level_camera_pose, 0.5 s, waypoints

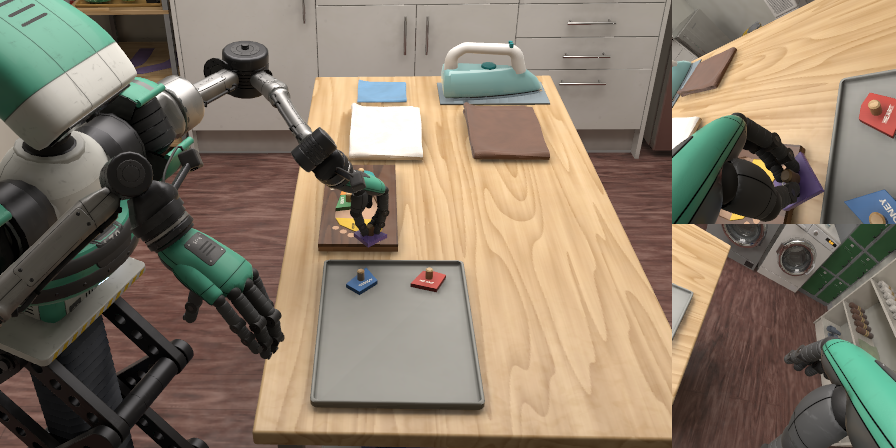R -143 614 732, 0 100 0, 92 0 -38, 96, tips 15 -12 123, 21 106 124, 4 106 125, -13 107 122, -28 104 102. L 43 820 1259, 2 100 -1, -82 1 -57, 5, tips 15 -35 124, 24 -57 126, 6 -55 124, -10 -43 56, -22 -42 51. Base. Camera 899, -1 54 84, 100 3 0
R464654433500600500592500462096t500500500i500500500m500500500r500500500l500500500 L511705565502600499418501443005t500500500i500500500m500500500r500500500l500500500 B500500500

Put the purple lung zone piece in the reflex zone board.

L503706595501600501474501404000t503492498i498507497m500501500r500501500l501500500
